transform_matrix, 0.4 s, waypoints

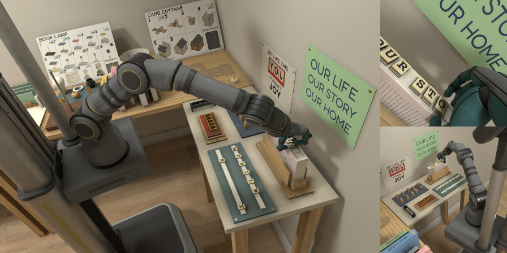R 578 -325 137, 5 -1 -100, 98 -20 5, 21, tips 13 15 91, 14 61 91, 6 37 61. Base. Camera 183 -730 713, 19 74 -65, 92 -37 -15
matrix: 0.196 0.979 0.051 0.578 0.981 -0.196 -0.013 -0.325 -0.002 0.053 -0.999 0.137; gripper: 0.021; thumb: 0.013 0.015 0.091; index: 0.014 0.061 0.091; middle: 0.006 0.037 0.061
base: 0.000 0.000 0.000

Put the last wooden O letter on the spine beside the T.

matrix: 0.196 0.979 0.052 0.576 0.981 -0.196 -0.013 -0.326 -0.002 0.053 -0.999 0.146; gripper: 0.018; thumb: 0.014 0.018 0.090; middle: 0.006 0.037 0.062
